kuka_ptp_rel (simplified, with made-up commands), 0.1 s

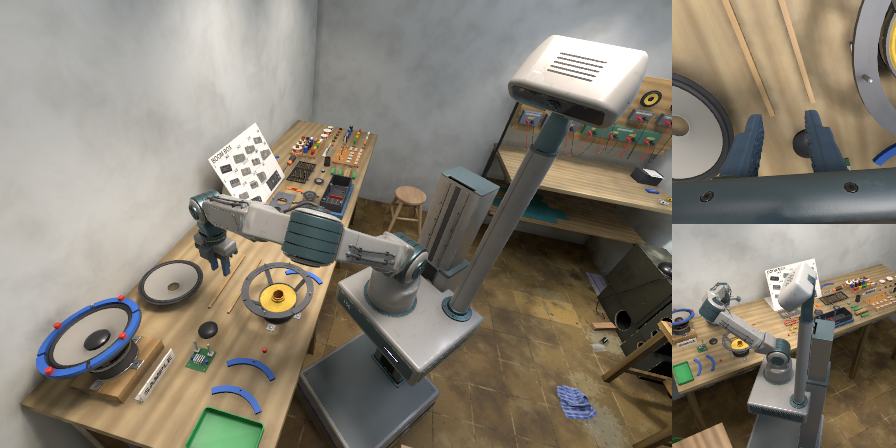R joints -8 54 -71 100 54 70 74, 466 -316 146, -1 1 -100, -45 89 1, 34. Torso joints 507. Base. Camera 630 359 848, -52 -60 -62, -80 59 10

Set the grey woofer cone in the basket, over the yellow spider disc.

PTP_REL {A1 2.99, A2 2.46, A3 1.42, A4 -4.91, A5 0.94, A6 1.05, A7 1.34}
GRIP(28.7)
